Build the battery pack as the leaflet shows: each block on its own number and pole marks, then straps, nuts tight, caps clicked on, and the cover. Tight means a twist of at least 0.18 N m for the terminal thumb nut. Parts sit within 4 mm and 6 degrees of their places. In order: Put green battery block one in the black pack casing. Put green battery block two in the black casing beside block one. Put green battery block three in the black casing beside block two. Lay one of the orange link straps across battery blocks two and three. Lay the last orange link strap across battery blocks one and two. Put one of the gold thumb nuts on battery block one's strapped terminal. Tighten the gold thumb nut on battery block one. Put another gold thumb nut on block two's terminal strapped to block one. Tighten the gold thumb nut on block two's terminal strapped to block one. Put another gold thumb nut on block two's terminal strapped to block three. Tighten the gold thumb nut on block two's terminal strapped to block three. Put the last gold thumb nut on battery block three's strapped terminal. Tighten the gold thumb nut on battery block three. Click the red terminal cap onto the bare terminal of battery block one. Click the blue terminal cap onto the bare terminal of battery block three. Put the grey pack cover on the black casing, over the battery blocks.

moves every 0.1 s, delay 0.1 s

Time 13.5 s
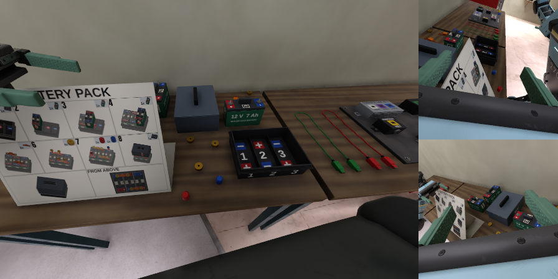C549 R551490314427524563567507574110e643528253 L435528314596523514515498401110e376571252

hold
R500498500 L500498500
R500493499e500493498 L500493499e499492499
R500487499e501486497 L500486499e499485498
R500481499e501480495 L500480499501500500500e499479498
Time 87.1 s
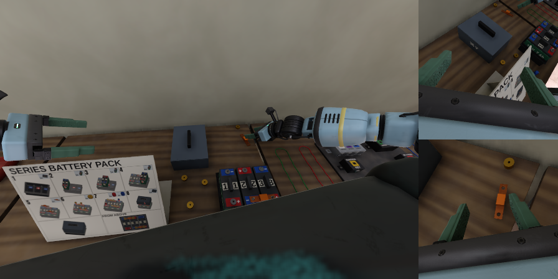C549 R551631378455571555578500563064e621550301 L415572321565558550561500421110e357568225

R504521519501519500500
R503524517500516500500
R499526513500509500500
R497524509
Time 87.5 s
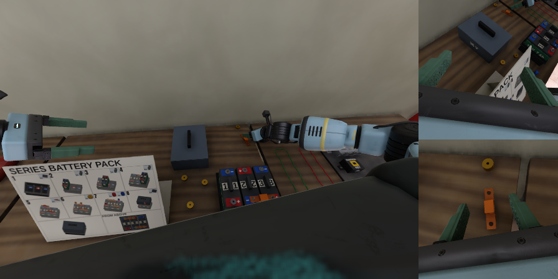C549 R552639385471571564591500541064e616562303 L415572321565558550561500421110e357568225

R498514504
hold
hold
hold
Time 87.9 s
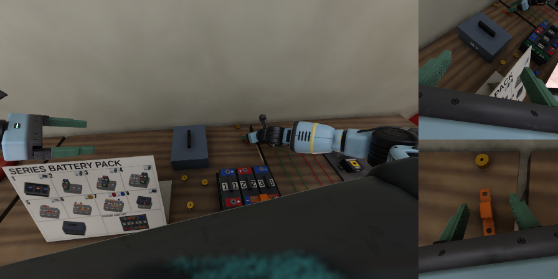C549 R551646388473571565592500539064e612567305 L415572321565558550561500421110e357568225

hold
R497501498500502500500
R494502496500505500479
R494505498
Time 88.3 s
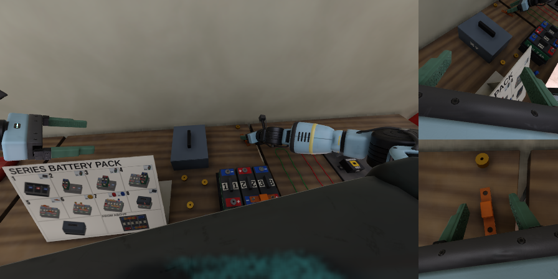C549 R551646387474571565593500537064e612567305 L415572321565558550561500421110e357568225

R497508501500501500473e495503503
R499509502
R500508501500500500497
R501507500
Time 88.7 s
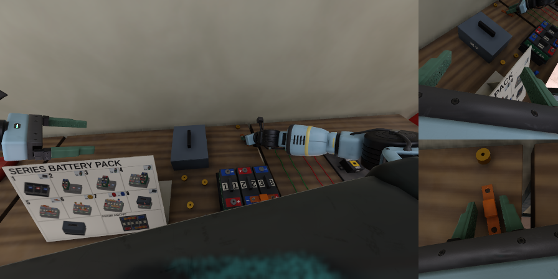C549 R549649387476571566594500534034e610569305 L415572321565558550561500421110e358568225

R500506500501500500466
hold
R500503500500500500500
R500502500
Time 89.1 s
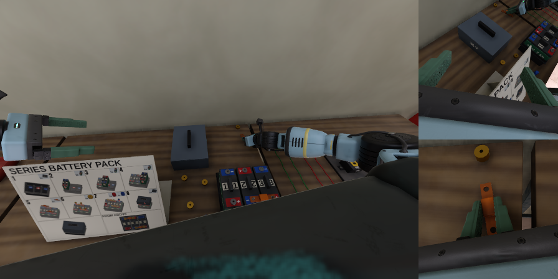C549 R550651387476570567594500534019e610571305 L415572321565557550561500421110e358568225

R500500500
R500493500
R500483500
R500470500
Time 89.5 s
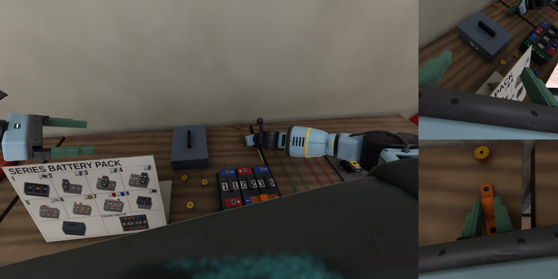C549 R549649387476571567594500534019e610571305 L415572321565558550561500421110e358568224

R500465499e510478500
R500476499
R500492500
hold
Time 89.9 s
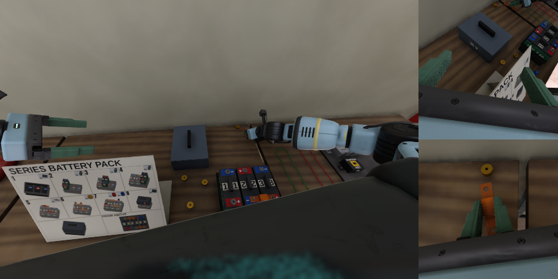C549 R549638387476571567594500534019e614563305 L415572321565557550561500421110e358568225

hold
R496489491500493500500
R491478482500485500500
R490474478500482500500
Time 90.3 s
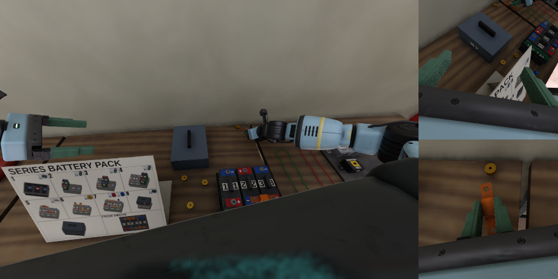C549 R548635384471571565591500541019e615562304 L415572321565558550561500421110e358568224

R489477476500482500500
R488479475500482500500e511477492
R488481473500482500500
R488483472500482500500
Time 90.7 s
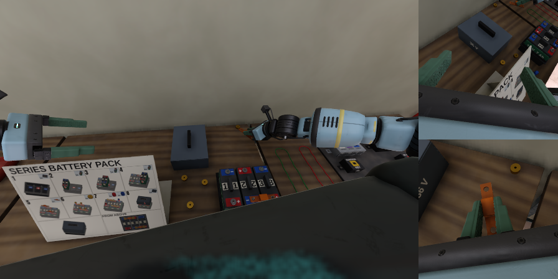C549 R543625374455570555577499564019e621553300 L415572321565557550561500421110e357568225

R488487470499482500500
R487486469500482500500
R487489468500482500500
R487491467499482500500
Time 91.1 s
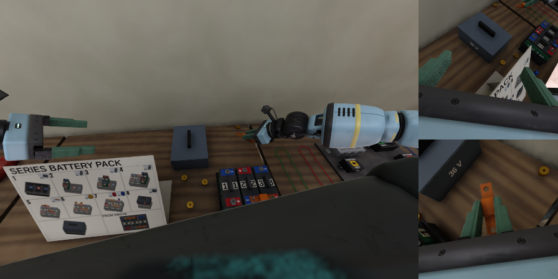C549 R538619361442570541558499582019e625546297 L415572321565557550561500421110e358568225

R487492467500482500500
R487494466500482500500
R487496465500482500500
R488498466500482500500
